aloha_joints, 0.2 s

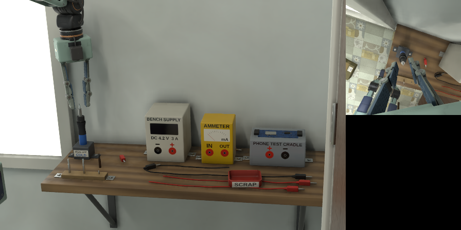R joints -17 56 -30 63 27 66 130, 672 17 177, 2 -1 -100, 62 -79 2, 31. Torso joints 413. Base. Camera -754 -712 664, 90 28 -33, 29 -96 -4
[-0.295, 0.985, -0.530, 1.092, 0.465, 1.161, 2.268, 0.22, 0.413, 0.000, 0.000, 0.000]

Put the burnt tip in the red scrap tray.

[-0.309, 0.882, -0.549, 1.223, 0.475, 1.097, 2.274, 0.23, 0.413, 0.000, 0.000, 0.000]
